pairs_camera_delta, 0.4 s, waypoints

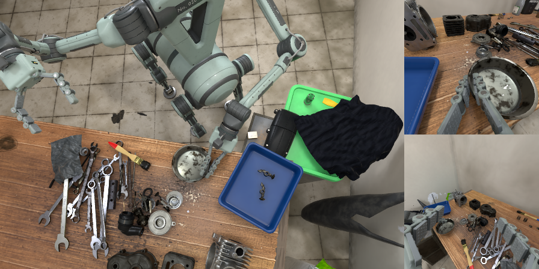R -363 -41 660, 58 81 5, -81 57 15, 116. L 14 129 929, -42 83 36, -90 -44 -1, 8. Camera 1681, -8 -30 -95

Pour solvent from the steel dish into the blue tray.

L: position x=-1 y=-2 z=-8 rotation rx=-0.2 ry=+0.2 rz=-0.2 grip=-8
